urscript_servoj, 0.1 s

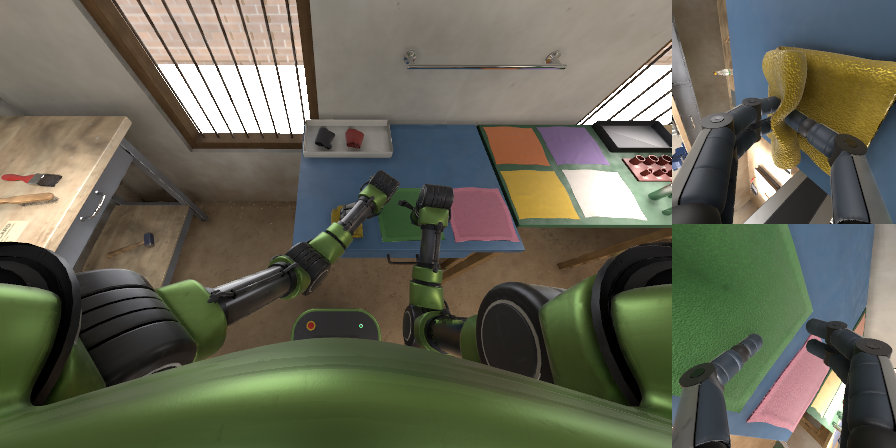R joints 9 -1 113 -1 -107 16, 542 -322 841, 64 -29 -71, 64 -30 71, 44, tips 0 -31 145, 12 30 147, -12 30 147. L joints -40 30 64 -4 -98 130, 512 -39 806, 0 71 -71, 0 -71 -71, 4, tips 0 10 143, 12 -12 146, -12 -12 146. Torso joints 589. Base. Head 0 63. Camera 97 -2 1575, 45 0 -89, 0 -100 0
servoj([0.1533, -0.0100, 1.9685, -0.0220, -1.8712, 0.2710]) # right
rq_move(166) # right
set_thumb([0.000, -0.031, 0.145]) # right
set_index([0.012, 0.030, 0.147]) # right
set_middle([-0.012, 0.030, 0.147]) # right
servoj([-0.7064, 0.5238, 1.1254, -0.0680, -1.7038, 2.2700]) # left
rq_move(246) # left
set_thumb([0.000, 0.010, 0.143]) # left
set_index([0.012, -0.012, 0.146]) # left
set_middle([-0.012, -0.012, 0.146]) # left
set_torso([0.589])
set_base([0.000, 0.000, 0.0000])
set_head([0.0007, 1.1007])

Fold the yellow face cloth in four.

rq_move(167) # right
set_index([0.012, 0.031, 0.147]) # right
servoj([-0.7064, 0.5261, 1.1187, -0.0686, -1.6998, 2.2703]) # left
rq_move(254) # left
set_thumb([0.000, 0.002, 0.140]) # left
set_index([0.012, -0.002, 0.143]) # left
set_middle([-0.012, -0.004, 0.143]) # left
set_base([0.000, 0.000, 0.0001])
set_head([0.0025, 1.1003])
